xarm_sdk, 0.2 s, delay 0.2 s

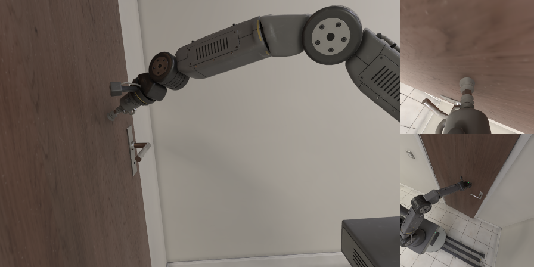R 329 704 1142, 23 82 -52, 23 48 85, 40. Camera -505 468 1306, 97 2 -26, 0 -100 -7
arm.set_servo_cartesian([329.5, 703.9, 1142.4, 121.6, -4.4, 161.7])
arm.set_gripper_position(850)

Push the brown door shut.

arm.set_servo_cartesian([331.1, 732.8, 1143.2, 121.0, -4.2, 162.4])
